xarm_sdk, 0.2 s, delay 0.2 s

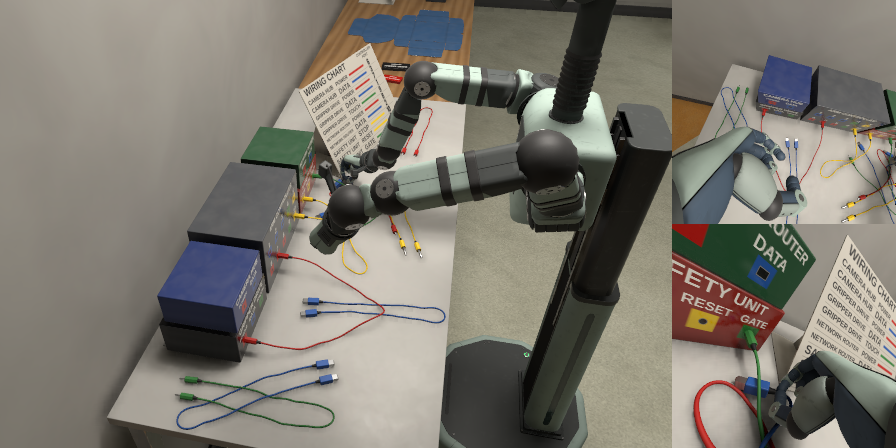R 586 -295 821, 35 0 -94, 63 -74 24, 0, tips 14 33 90, 16 42 91, 6 38 53, -9 35 47. L 478 315 1151, -11 -84 -52, -64 -35 69, 14, tips 14 -21 90, 14 -58 91, 5 -36 62, -8 -33 55. Base. Camera 292 1127 1867, 17 -74 -65, -98 -21 -1
right.set_servo_cartesian([586.5, -295.0, 820.7, 165.9, -15.0, 43.8])
right.set_gripper_position(0)
right.move_thumb(13.9, 33.0, 89.8)
right.move_index(16.3, 41.6, 91.2)
right.move_middle(5.6, 37.6, 52.9)
right.move_ring(-8.8, 35.3, 47.5)
left.set_servo_cartesian([477.6, 314.6, 1151.2, 127.2, -29.8, -28.2])
left.set_gripper_position(147)
left.move_thumb(13.9, -20.6, 90.3)
left.move_index(14.4, -58.0, 91.3)
left.move_middle(4.7, -36.3, 62.4)
left.move_ring(-8.3, -33.3, 55.4)
base.move(0.0, 0.0, 0.0)

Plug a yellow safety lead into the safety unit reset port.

right.set_servo_cartesian([589.8, -295.6, 822.2, 165.7, -14.1, 48.5])
right.move_thumb(14.9, 28.0, 91.8)
right.move_index(15.2, 49.6, 91.2)
right.move_middle(5.5, 36.8, 56.8)
right.move_ring(-7.8, 33.9, 52.1)
left.set_servo_cartesian([477.5, 314.7, 1151.2, 127.2, -29.8, -28.2])
left.set_gripper_position(148)
left.move_thumb(14.0, -20.9, 90.5)
left.move_index(14.3, -58.0, 91.4)
left.move_middle(4.7, -36.3, 62.5)
left.move_ring(-8.3, -33.3, 55.3)
base.move(0.0, -0.2, 0.0)
